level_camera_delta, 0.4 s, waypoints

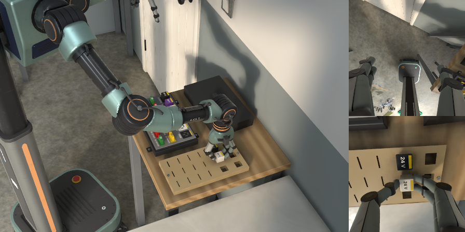R 169 1219 1016, 3 100 1, 93 -3 37, 25, tips 0 -22 146, 12 20 147, -12 21 146. L -117 1048 1676, 0 100 0, 68 0 -73, 126, tips 0 75 145, 12 -74 147, -12 -74 147. Base. Camera 1243, 1 71 70, 100 -1 0

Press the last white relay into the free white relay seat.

R498474501500500500481t500542473i500466482m500467483 L500500500500500500500 B500500500
